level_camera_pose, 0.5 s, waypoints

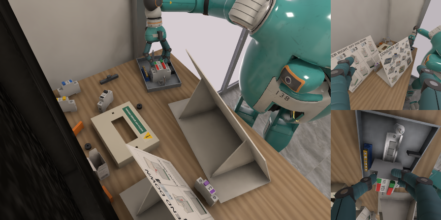R 12 664 790, 12 94 -32, 86 6 51, 33, tips 0 -26 145, 12 19 145, -12 30 147. L 472 326 188, -82 40 41, 45 0 89, 126, tips 0 75 145, 12 -74 147, -12 -74 147. Base. Camera 739, 5 78 62, 100 -7 0
R503666448512594468586506551033t500500500i500500500m500500500 L618582297418540541545500589126t500500500i500500500m500500500 B500500500

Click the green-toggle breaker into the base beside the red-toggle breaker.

R503669448512594468586506551018t500510497i500499500m500488497
